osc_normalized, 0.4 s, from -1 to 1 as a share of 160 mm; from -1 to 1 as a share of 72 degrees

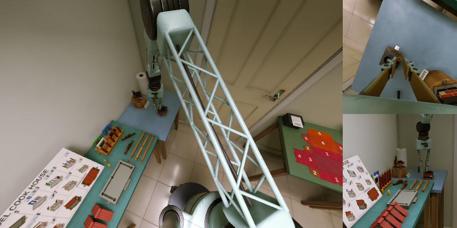R 638 589 87, -1 0 -100, -32 95 0, 25. Camera 48 236 944, 53 20 -82, 35 -94 0

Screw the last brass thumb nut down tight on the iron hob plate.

[-0.089, -0.048, 0.001, 0.000, 0.000, 0.001, 0.71]
